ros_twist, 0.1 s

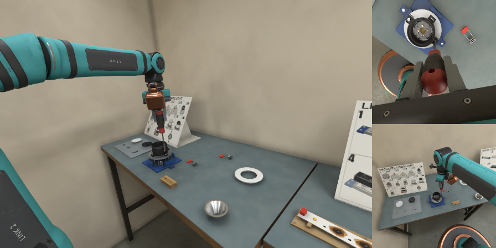R 475 198 223, 1 1 -100, 87 -49 0, 31. Camera 175 -485 399, 51 81 -28, 83 -55 -11

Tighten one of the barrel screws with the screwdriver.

twist: {linear: {x: -0.013, y: -0.003, z: 0.000}, angular: {x: 0.00, y: 0.00, z: 2.08}}
gripper: {position: 0.022}
